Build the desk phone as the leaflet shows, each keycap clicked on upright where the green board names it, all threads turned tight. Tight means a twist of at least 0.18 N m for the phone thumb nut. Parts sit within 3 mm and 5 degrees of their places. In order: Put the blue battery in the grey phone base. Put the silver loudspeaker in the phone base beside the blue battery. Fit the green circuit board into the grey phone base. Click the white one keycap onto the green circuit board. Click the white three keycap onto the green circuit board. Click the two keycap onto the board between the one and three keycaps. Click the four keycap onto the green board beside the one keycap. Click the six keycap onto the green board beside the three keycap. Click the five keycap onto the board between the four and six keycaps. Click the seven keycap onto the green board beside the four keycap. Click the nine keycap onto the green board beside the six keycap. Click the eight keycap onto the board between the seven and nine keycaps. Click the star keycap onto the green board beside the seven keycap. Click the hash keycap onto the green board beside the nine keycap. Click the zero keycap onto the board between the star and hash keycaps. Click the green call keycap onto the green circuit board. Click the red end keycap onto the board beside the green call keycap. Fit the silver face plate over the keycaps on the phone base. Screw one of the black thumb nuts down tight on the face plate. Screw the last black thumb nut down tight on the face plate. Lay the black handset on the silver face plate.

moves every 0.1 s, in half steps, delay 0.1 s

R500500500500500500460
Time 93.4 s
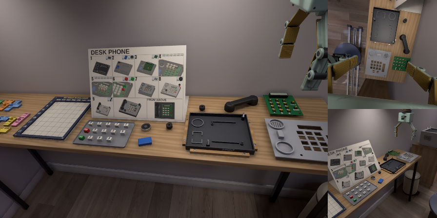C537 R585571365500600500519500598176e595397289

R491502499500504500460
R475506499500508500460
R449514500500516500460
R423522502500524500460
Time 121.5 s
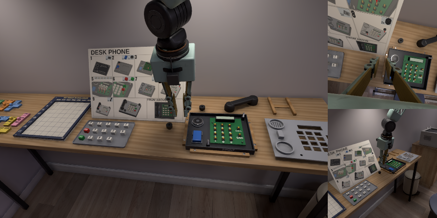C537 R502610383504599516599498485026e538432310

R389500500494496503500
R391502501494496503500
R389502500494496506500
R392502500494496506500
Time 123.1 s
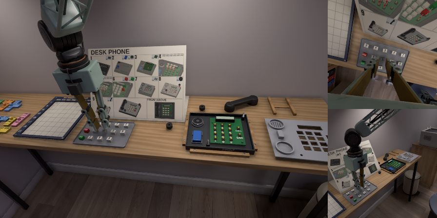C537 R427618382501600499600499493026e500475311

R502500501
hold
hold
R499508502
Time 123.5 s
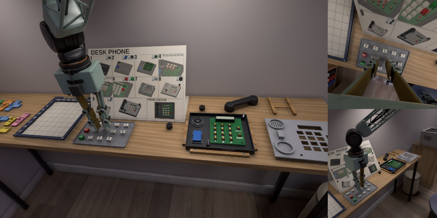C537 R428618382500600500600500493026e500474311

R501518503
R501524503
R502520501
R500514500
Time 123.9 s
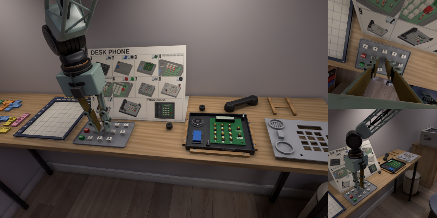C537 R428621383500600500600500493026e500476312

R500510500
hold
R500502500
R500500500500500500474
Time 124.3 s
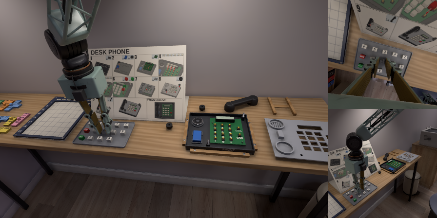C537 R428624383500600500600500493026e499477312

hold
hold
hold
hold
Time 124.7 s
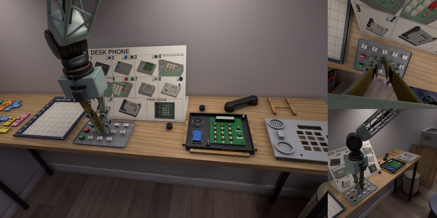C537 R428624383500600500600500493017e499478312

hold
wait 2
R500484500
R502466501
R514438499
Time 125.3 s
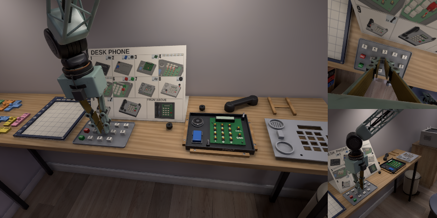C537 R428622383500600500600500493017e500477312

R533428498500502500500
R565444496
R593476496498504499500
R609498496
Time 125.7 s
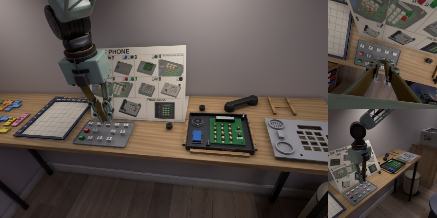C537 R437610382499600501600501493017e506463310

R612498493497504498500
R610498494498504496500
R609500496
R611500495498504496500
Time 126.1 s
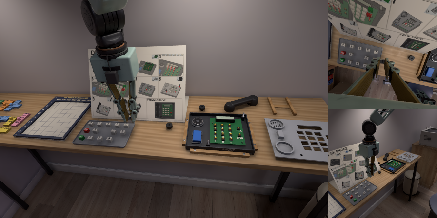C537 R460610381498600501599502489017e518450311

R611498495498504496500
R610500494498504496500
R610500494
R609500496498504496500
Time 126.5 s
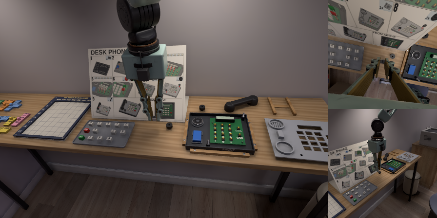C537 R484610380498600501599502487017e530441312

R609500496
R609500496498504496500
R610500494
R611500495500504496500
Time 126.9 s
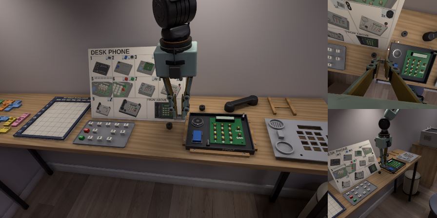C537 R507610379498600500599502484017e543434314

R610500497500504496500
R606504497499504497500
R597510496
R567520497498502496500
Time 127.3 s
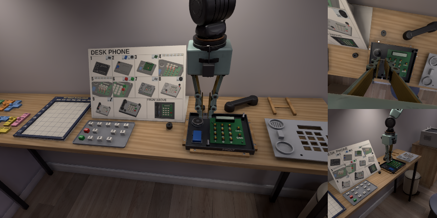C537 R529610378498600501598502482017e556429316

R533526498
R509520501
R502506501
hold
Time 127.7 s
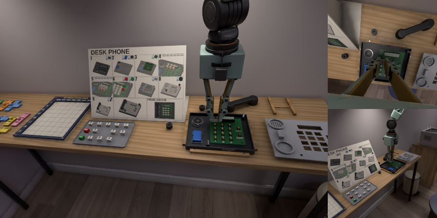C537 R536614378500600499598500481017e561430319

hold
hold
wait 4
R498512499
R498524499
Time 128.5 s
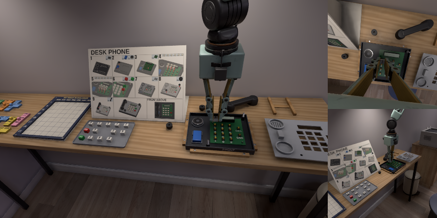C537 R536614378500600500598500481017e560430319

R500524500
R501514498502500501500
R500508500
R500512500
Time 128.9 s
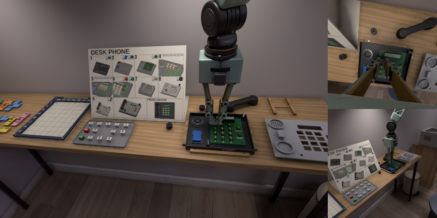C537 R536618378500600500598500481017e559433321

R500516500
R500514500
R500514500
hold
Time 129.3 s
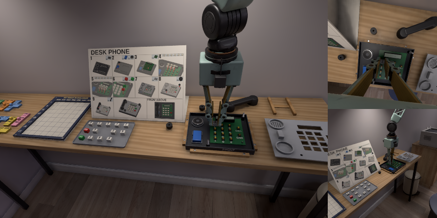C537 R536620378500600500598500481017e559434322

hold
R500508500
R500502500500500500510
R500502500500500500506
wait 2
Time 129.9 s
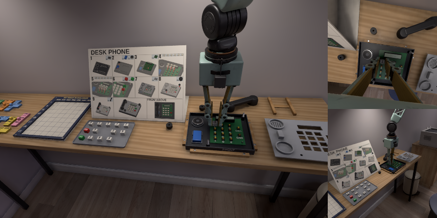C537 R536620378500600500598500481023e559434322

R500496500
R500484500
R496468500500500500503
R471452502
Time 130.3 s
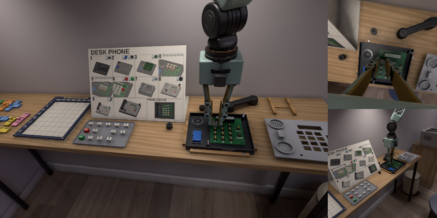C537 R536618378500600500598500481023e559433322

R442450508500498500500
R414468513
R399488515498496499500
R389500517
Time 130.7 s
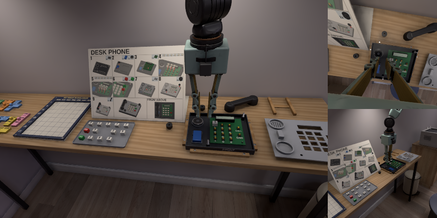C537 R523609379500600500598500482026e555429316

R389502517500496500500
R390502515
R390502515502496504500
R390502515
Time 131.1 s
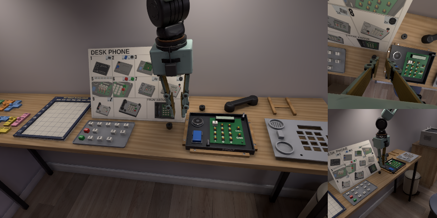C537 R500609383502600499599498485026e541436316

R392502516502496504500
R392502516501496503500
R389502517
R389502517502498504500
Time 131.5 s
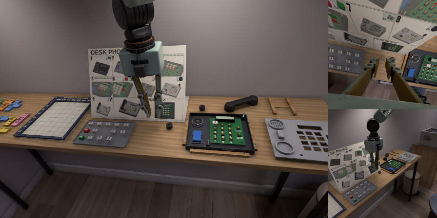C537 R477609386502600499599498487026e529445315

R392502516502496504500
R390500515
R392502516502496504500
R392504516
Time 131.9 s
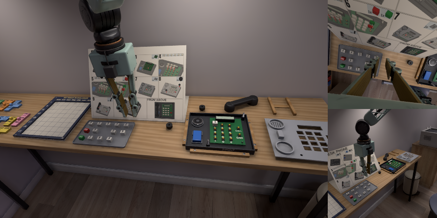C537 R454609389502600499599498489026e517457315

R393506517502496504500
R404524514
R427542511
R459546506
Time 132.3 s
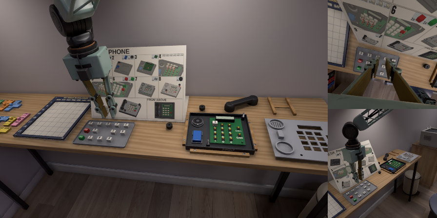C537 R433612392502600499600498491026e505473315

R484534504501498505500
R498516503
R502506504
hold
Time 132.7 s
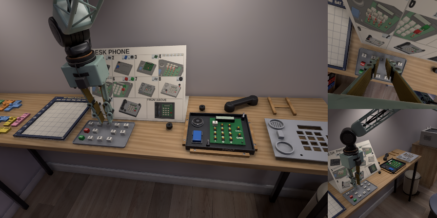C537 R429618392501600499600499492026e501481316

hold
hold
R500502500
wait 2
R500510500500502500500
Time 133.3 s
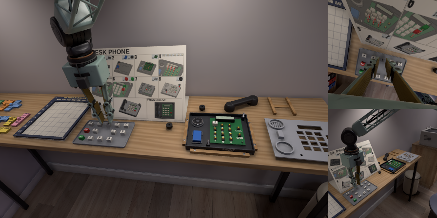C537 R430618393500600500600500492026e502480316

R500518500
R500524500
R500520500
R500514500
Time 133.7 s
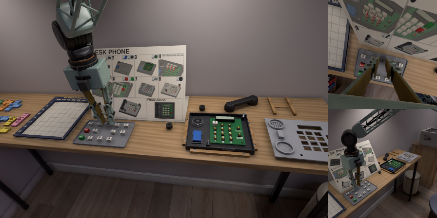C537 R430621393500600500600500491026e502482317

R500512500
hold
hold
R500500500500502500474
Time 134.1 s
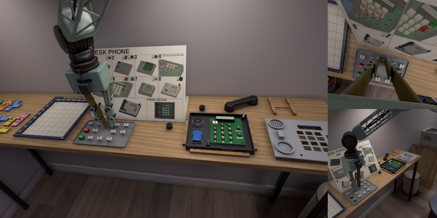C537 R430624393500600500600500491026e501484317

hold
hold
hold
hold
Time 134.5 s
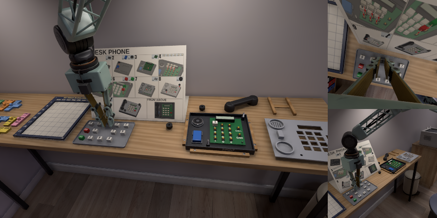C537 R430624393500600500600500490017e501484317

hold
R500484500
R503466499
R515438497
R533426496
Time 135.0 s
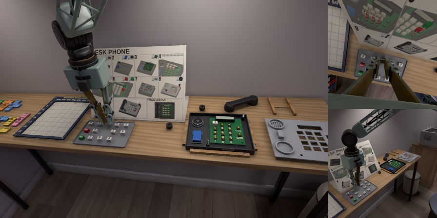C537 R430619392500600500600500490017e502482317

R565442491
R593474487498502499500
R608498484
R611498483497504498500
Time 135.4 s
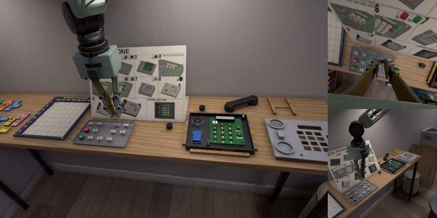C537 R445610390499600501599501490017e510464314

R608498484
R608500484498502496500
R608498484499502495500
R608500484
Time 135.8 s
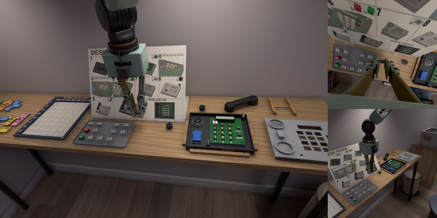C537 R468610387498600501599502488017e523450315

R608500484498502496500
R610500485498504496500
R611498483
R608498484498502496500
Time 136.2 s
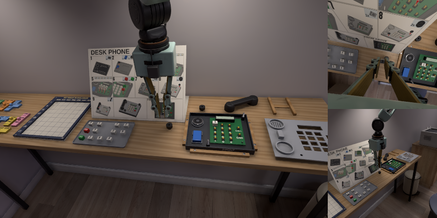C537 R491610384499600501599502486017e535440315

R608500484498502496500
R608500484498504496500
R608500484
R608500484
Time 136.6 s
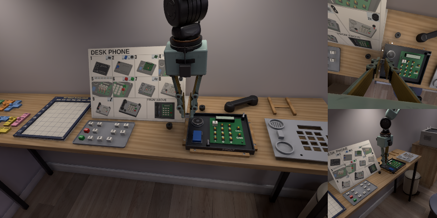C537 R514610380499600501599501484017e547433316

R610500485499502497500
R607502486499504497500
R605504487
R596510486498502496500
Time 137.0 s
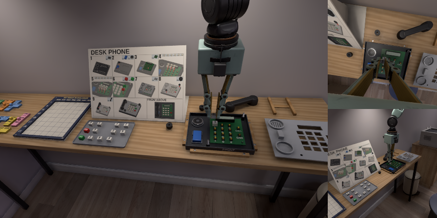C537 R537610377498600501598502482017e561427316

R566520490
R534524497
R509520501
R502508501
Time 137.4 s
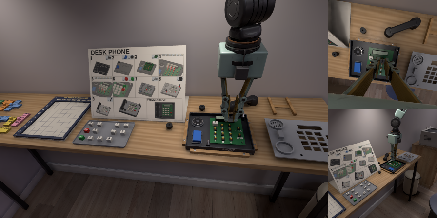C537 R549614375499600500598501482017e569426319

hold
hold
R500512500
R500524500
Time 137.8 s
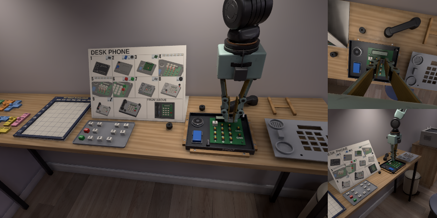C537 R549614375500600500598500482017e568427320

R500524500
R500514500
R500508500
R500512500
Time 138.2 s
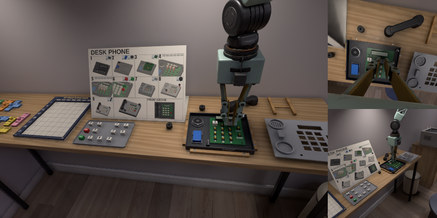C537 R549618375500600500598500482017e567430322

R500514500
R500516500
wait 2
R500508500
R500504500500502500510
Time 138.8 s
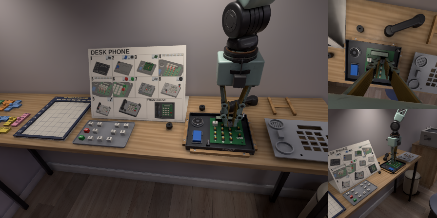C537 R549620375500600500598500482017e567431323

R500502500500502500506
hold
hold
R500496500
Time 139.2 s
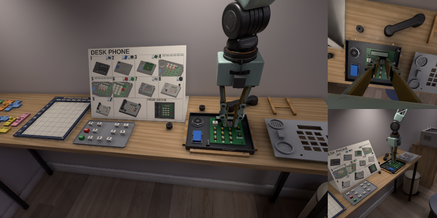C537 R549620375500600500598500481023e567431323

R500484500
R494468499500500500503
R470454499
R440450500
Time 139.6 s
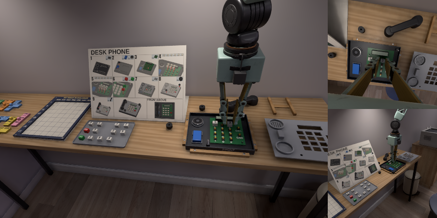C537 R548615375500600500598500481025e567429321

R411466502
R395488502500498500500
R389502500
R388502498
